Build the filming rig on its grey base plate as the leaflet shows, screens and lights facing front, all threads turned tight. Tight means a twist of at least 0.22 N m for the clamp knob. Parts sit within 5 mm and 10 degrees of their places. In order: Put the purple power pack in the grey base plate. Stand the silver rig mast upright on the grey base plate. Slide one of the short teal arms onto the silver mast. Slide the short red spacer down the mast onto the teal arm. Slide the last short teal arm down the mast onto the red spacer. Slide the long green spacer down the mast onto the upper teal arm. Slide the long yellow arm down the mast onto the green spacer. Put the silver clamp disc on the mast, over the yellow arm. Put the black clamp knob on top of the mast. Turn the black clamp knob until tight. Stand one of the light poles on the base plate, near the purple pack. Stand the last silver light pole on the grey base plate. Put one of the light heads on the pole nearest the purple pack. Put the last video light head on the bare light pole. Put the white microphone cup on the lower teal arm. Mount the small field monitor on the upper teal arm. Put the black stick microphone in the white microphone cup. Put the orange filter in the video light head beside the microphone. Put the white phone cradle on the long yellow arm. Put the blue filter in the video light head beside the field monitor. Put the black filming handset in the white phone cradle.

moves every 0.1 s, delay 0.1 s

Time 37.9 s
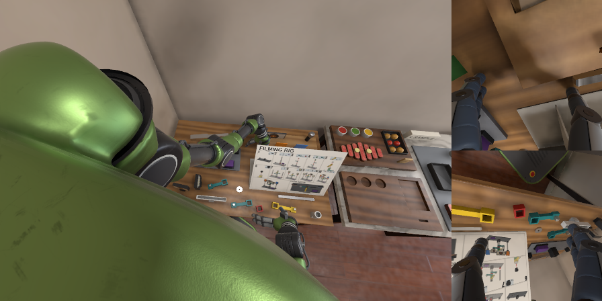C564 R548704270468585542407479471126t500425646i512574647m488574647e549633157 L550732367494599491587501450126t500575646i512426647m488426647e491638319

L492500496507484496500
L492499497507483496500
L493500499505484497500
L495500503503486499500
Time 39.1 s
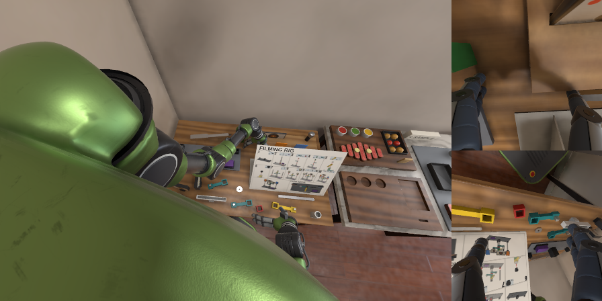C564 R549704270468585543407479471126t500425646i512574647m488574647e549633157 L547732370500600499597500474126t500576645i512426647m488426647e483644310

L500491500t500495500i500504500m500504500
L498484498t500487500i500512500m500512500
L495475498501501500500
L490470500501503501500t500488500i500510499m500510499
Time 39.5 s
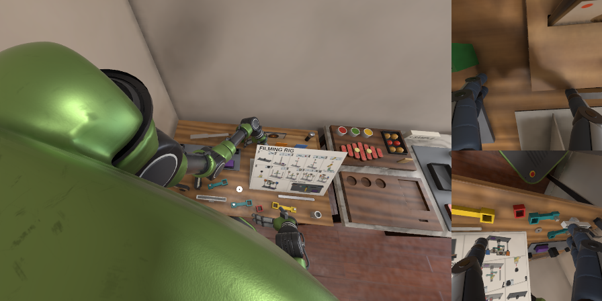C564 R548704270468585542407479471126t500425646i512574647m488574647e549633157 L547730370500600499596500473123t500571646i512431647m488431647e482645309

L483468506500507503500t500489499i500510499m500510499
L476469513500511505500t500488500i500511500m500511500
L468474521500516507500t500488500i500512500m500512500
L461479527500519509500t500487500i500512500m500513500
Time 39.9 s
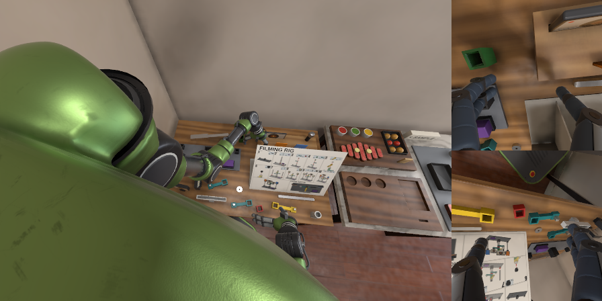C564 R549704270468585543407479471126t500425646i512574647m488574647e549633157 L542719372497600500594503467094t500556645i512445647m488444646e480646307

L457485529500521510500t500488500i500512500m500512500
L455490528500522510500t500497500i500502500m500502500
L454495526500522510500t500488499i500510500m500509500
L454497525500522510500t500498500i500502500m500502500
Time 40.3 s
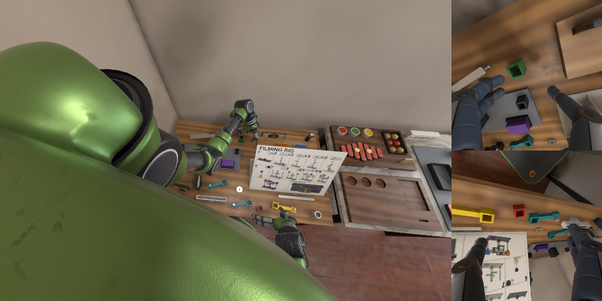C564 R549704270468585542407479471126t500425646i512574647m488574647e549633157 L530714380488599502585511448069t500543645i512457647m488457647e480643314

L454499524500522510500t500487498i500510499m500510499
L454499524500522510500t500503500i500501500m500501500
L454500523501522510500
L454501521501522510500t500506501i500497500
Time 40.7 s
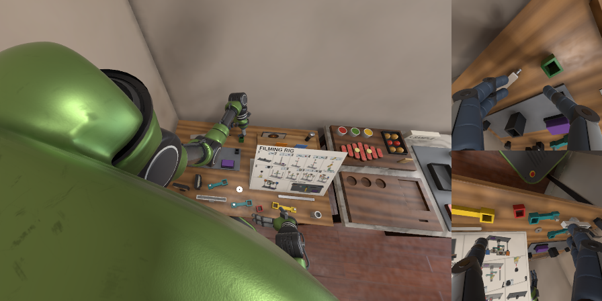C564 R549704270468585542407479471126t500425646i512574647m488574647e549633157 L514713389478597507566520428056t500535645i512463646m488462646e479640321

L454503515501522510500i500498500
L453504508500522510500m500499500
L453507498500522511500
L454509490501522511500
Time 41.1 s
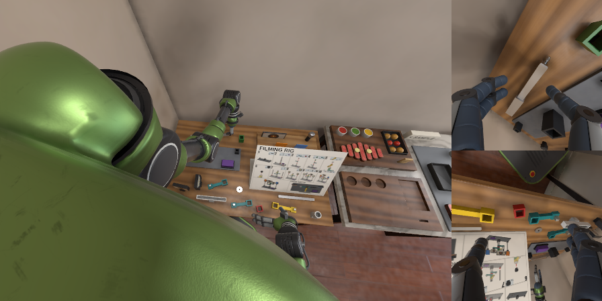C564 R549704270468585542407479471126t500425646i512574647m488574647e549633157 L496714397470594516539527412062t500540645i512461647m488461647e477639324

L456510484501522510500
L458510482501520509500
L465509484500516508500
L473507487500512506500
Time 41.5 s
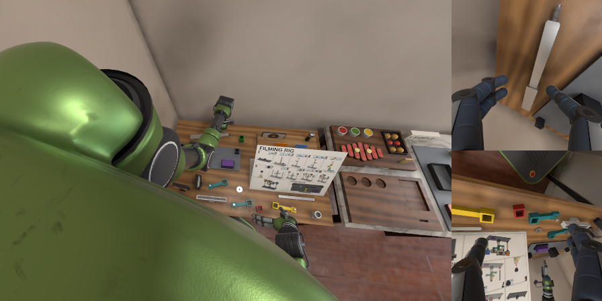C564 R549704270468585542407479471126t500425646i512574647m488574647e550633157 L480718393464590525512531406063t500540645i512461647m488461647e472644315

L483504492500508504500
L490502495
L495501497500502501500
hold
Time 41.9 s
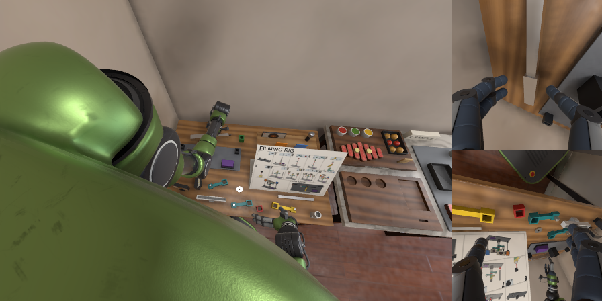C564 R549704270468585542407479471126t500425646i512574647m488574647e550633157 L473720390463588530499531405063t500540645i512461647m488461647e470647310

hold
hold
hold
L495510501495499502500t500495500i500505500m500505500
L491520503490498504500
